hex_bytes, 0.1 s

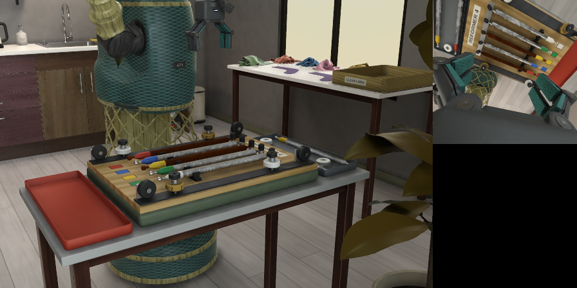R -20 146 1489, 0 100 0, -78 0 -62, 112. Base. Camera 556, 0 29 96, 100 1 0

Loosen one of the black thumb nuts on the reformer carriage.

83784C84F8037FF8385B8800800800
